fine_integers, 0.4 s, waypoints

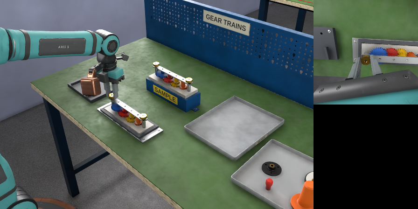R 533 -168 80, 0 0 -100, -13 -99 0, 27. Camera -459 -861 834, 74 37 -56, 42 -91 -5
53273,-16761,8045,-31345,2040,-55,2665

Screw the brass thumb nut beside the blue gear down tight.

53214,-16878,8026,-29503,-10699,-25,4165
